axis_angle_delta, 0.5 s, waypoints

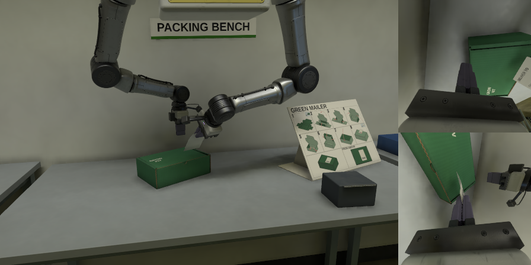R 155 18 986, 69 32 -64, 58 27 76, 0. L 356 76 948, 0 0 -100, -98 -20 0, 0. Base. Camera -887 179 1245, 96 -14 -24, -16 -99 -3

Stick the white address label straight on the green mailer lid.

right position: 6.1 7.9 -0.8; rotation: 0.00 0.00 1.00 2.4; gripper: 0.1
left position: 0.0 0.0 0.0; gripper: 0.0
base: 0.0 0.0 0.0
